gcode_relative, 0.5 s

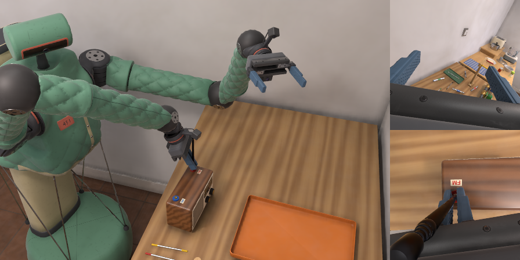R 676 7 143, 42 13 -90, 29 -96 0, 9. L 937 35 536, 72 -69 -7, -68 -73 7, 110. Base. Camera 1190 -928 1171, -37 68 -63, 88 47 0

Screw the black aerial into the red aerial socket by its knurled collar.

T1 G91 G1 X-0.6 Y-0.3 Z0.0 A0.0 B0.0 C-39.7 S0.0
T2 G91 G1 X-0.1 Y-0.4 Z0.1
